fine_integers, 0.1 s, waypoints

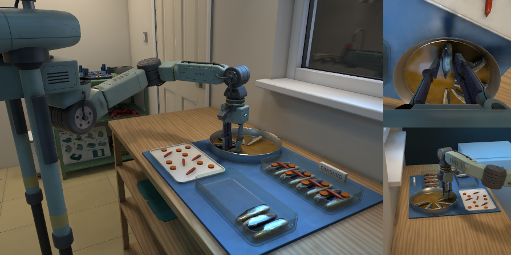R 667 -282 48, 0 0 -100, -10 100 0, 34. Base. Camera -75 -880 451, 63 70 -34, 74 -67 0
66693,-28243,4750,-1559,31370,-55,3361,0,0,0

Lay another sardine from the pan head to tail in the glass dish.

66694,-28252,3943,-1562,31371,-63,3454,16,-34,-1
